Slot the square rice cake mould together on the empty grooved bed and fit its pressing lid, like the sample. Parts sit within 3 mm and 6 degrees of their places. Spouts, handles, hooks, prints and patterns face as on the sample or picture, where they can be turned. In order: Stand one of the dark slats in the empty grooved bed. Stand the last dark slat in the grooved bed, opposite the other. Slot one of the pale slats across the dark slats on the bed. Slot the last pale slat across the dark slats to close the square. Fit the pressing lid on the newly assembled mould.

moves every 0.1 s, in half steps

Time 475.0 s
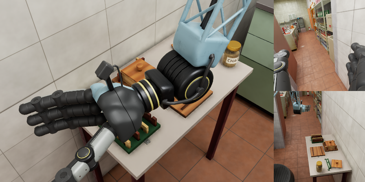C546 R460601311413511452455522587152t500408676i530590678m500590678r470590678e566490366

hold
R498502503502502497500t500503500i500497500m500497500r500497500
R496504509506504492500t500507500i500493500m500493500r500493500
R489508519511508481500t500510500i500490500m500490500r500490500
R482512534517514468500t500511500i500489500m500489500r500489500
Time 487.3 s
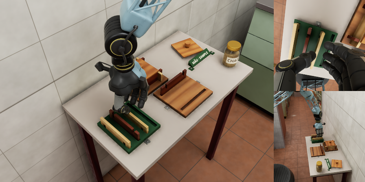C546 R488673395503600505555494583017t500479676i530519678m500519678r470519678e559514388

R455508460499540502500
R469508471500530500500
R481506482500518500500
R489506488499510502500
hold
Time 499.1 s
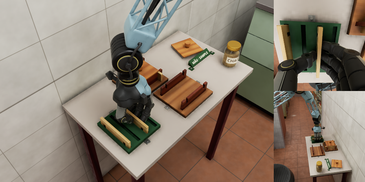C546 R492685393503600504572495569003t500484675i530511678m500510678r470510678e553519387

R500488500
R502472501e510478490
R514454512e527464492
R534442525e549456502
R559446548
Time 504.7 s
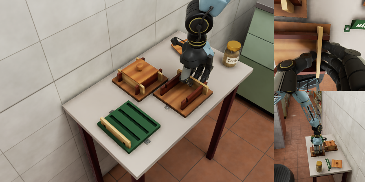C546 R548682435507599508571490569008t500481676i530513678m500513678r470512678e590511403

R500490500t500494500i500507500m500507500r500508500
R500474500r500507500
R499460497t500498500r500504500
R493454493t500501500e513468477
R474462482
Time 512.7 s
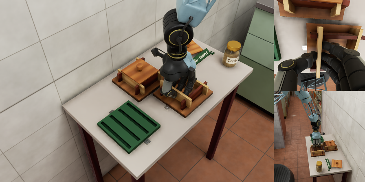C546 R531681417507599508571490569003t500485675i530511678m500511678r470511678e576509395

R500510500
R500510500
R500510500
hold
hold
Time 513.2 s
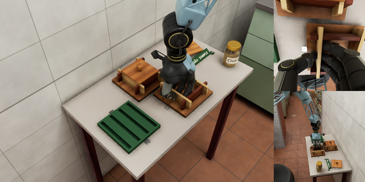C546 R531683417507599508571490569003t500485675i530511678m500511678r470510678e575511396

hold
Rt500519492i500490496m500489496r500489495
Rt500508497i500496498m500496498r500495498
Rt500499500i500501500m500501500r500501500
hold
Rt500499500m500501500
Ri500501500r500501500
R500498500t500498500i500502500m500502500r500502500
R500488500t500496500i500505500m500504500r500505500
R500476500t500495500i500504500r500504500e508480488
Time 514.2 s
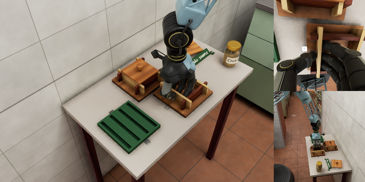C546 R530682418507599508571490569010t500481675i530514678m500514678r470514678e575510395

R500462500t500497500i500504500m500504500r500504500
R498452499t500499500i500503500m500504500r500503500
R500460500
R500476500
R500490500
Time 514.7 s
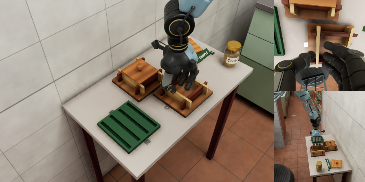C546 R531672417507599508571489569018t500478675i530519678m500519678r470519678e580504392

hold
hold
hold
Rt500498502i500504501m500503501r500505501
Rt500483506i500529506m500518505r500522505
Rt500457508i500565502m500542506r500568500
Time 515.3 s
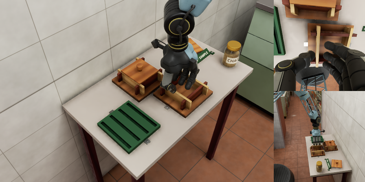C546 R531672417507599508571489569025t500475677i530525680m500523680r470524680e580503392

Rt500437501i500591484m500555501r500581491
Rt500443495i500577475m500554495r500579477
Rt500461492m500536493r500541482
Ri500520486
Ri500509493r500513490
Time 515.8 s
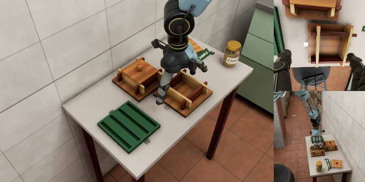C546 R531672417507599508571489569152t500410677i530620661m500588679r470614665e580503392

Rt500497498
R501496503502500501500t500503499m500497500
R503488509503498502500t500506499m500493500
R511484527505498506500t500509499m500490500
R523486552508496513500t500510500m500490500
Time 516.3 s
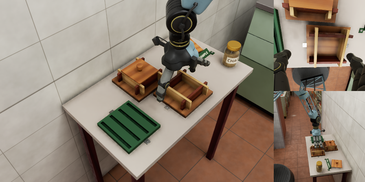C546 R531670420505599510571489570146t500414676i530625657m500583678r470625657e582502391

R533494576514494519500t500510500m500490500
R541500593517492524500t500509500m500489500e524488500
R542504599518492527500t500507500m500489500e513494499
R540506600518492527500t500506500m500489500e491500496
R542508599519492525500t500506500m500489500e465510495
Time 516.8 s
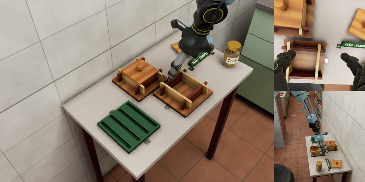C546 R541670445483596524567494574118t500426676i530625657m500567678r470625657e589500393

R542508601518490527500t500507500m500489500e457522502
R544510613520490528500t500508500m500489500e474536521
R545514608518490527500t500508500m500489500e504548544
R545514608520492528500t500509500m500489500e529554556
R544514603519492530500t500509500m500488500
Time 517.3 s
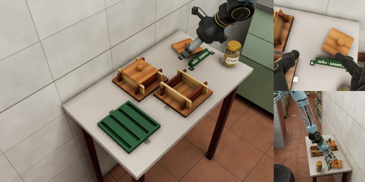C546 R552673473457583535561498579092t500435677i530625657m500551678r470625657e589510402

R538516594516492526500t500509500m500488500
R530514574513494521500t500509500m500488500
R521512551509496516500t500509500m500488500
R513510531506498509500t500509499m500489499
R508508517504498505500t500509499m500494499
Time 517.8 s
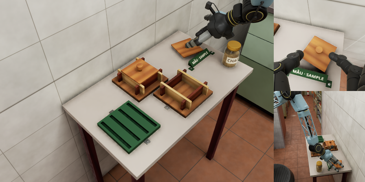C546 R559676491442572539556500583063t500448676i530625657m500534678r470625657e599523413

Rt500510500m500495500
R501500503t500511500
Rt500512500
Rt500512500
R498502499t500502499m500496499
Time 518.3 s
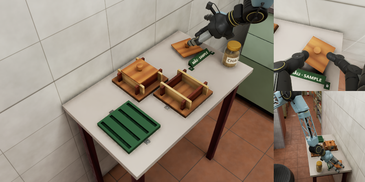C546 R559676492441571539556500583044t500462676i530625657m500529678r470625657e600524414

R494506501t500509498i500497502m500484495r500497503
R488512504t500502500i500500499m500501500r500499500
R484520506t500504500i500501499m500504501r500500499
R480526508t500502500i500504497m500499501r500501499
R480528508t500510498i500501499m500483495r500496503
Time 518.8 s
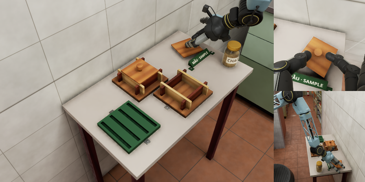C546 R556681493441571539556500583036t500467675i530621660m500526678r470624657e598528416

R483530508t500502500i500503497m500498500r500501500
R488524507t500503501m500500502r500501499
R492518504t500500501m500503502
Rt500510498i500497503m500485495r500497502
Rt500520493i500493506m500469486r500496504
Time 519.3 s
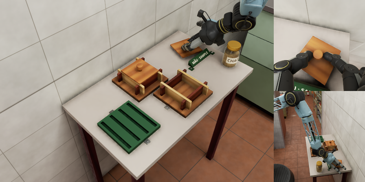C546 R553686495441571539556500583023t500472675i530624658m500518677r470620661e596533418

Rt500524491m500466483r500494505
Rt500520492i500492506m500472486r500493505
R500500500t500523491i500492506m500468484r500493505
Ri500492506r500494504
Ri500492505r500493504
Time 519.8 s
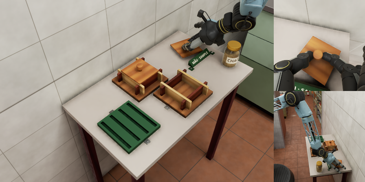C546 R553686495441571539556500583018t500474675i530612667m500516676r470611668e596533418

Ri500492505r500493504
R500498500i500493504r500493504
R500488500i500492504r500493504
R498472499
R498446489i500494503m500468483r500495502
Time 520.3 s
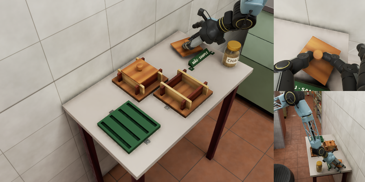C546 R553684495441571540556500583018t500474675i530601674m500516676r470601674e596531417

R495428475500498500500i500494503
R492426448500494500500r500497501
R485438422500490500500r500496502
R482458403500486500500
R482474396500486500500e498454467
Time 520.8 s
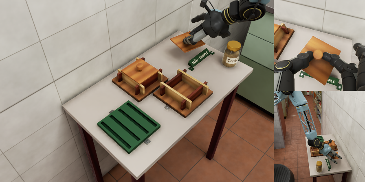C546 R550667478439571536551499586018t500474675i530595676m500516676r470595676e595513406

R482486391499486502500
R479494389499484502500
R477498388497484501500
R479500389498484499500
R482500391500486500500
